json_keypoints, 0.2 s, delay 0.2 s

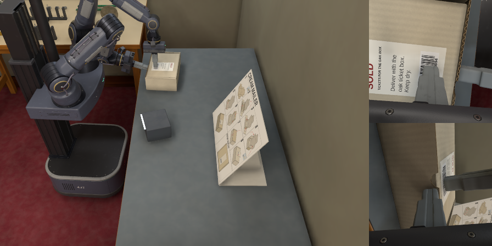R 416 82 851, 95 0 -31, 31 0 95, 0. L 470 84 872, 2 -17 -98, -100 0 -1, 0. Base. Camera 708 -1362 1873, -4 71 -70, 100 6 0
{"right": {"points": [301.5, 82.2, 888.5, 412.6, 82.3, 841.9, 418.8, 82.3, 860.9]}, "left": {"points": [468.0, 104.6, 989.7, 459.9, 83.6, 871.4, 479.9, 83.6, 871.7]}, "base": [0.0, 0.0, 0.000]}

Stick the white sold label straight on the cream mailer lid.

{"right": {"points": [293.3, 77.5, 900.4, 396.1, 77.4, 831.6, 416.3, 77.4, 888.1]}, "left": {"points": [466.2, 105.2, 1001.2, 456.4, 84.4, 883.0, 476.4, 84.4, 883.0]}, "base": [-0.1, 0.2, 0.000]}
